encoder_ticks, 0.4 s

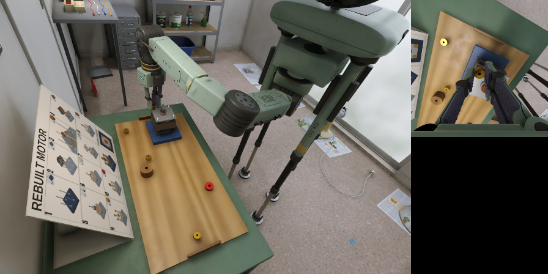R joints -5 104 78 98 75 100 -7, 578 -356 143, 0 0 -100, -100 -4 0, 19. Torso joints 570. Base. Camera 975 207 646, -58 -42 -69, -68 72 14
1986,3226,2939,3160,2897,3180,1966,19,570,0,0,2048

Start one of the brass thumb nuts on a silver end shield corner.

1989,3217,2929,3158,2906,3193,2558,13,570,0,0,2048
